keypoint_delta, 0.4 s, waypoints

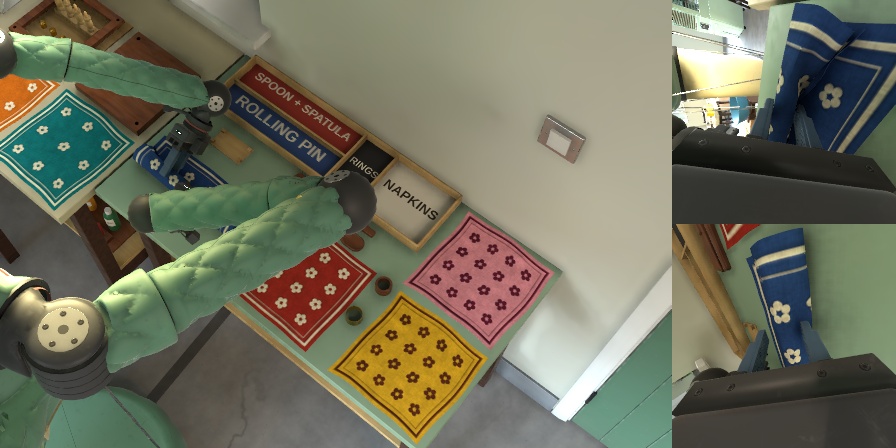R -306 1769 997, 45 72 53, -46 69 -56, 46. L -399 1776 1088, -53 56 -63, 36 83 44, 29. Base. Camera 1809, 0 88 47, 100 0 0

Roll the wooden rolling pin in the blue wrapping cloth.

R502504502497503497502497503 L500500500496492495503508504 B500500500
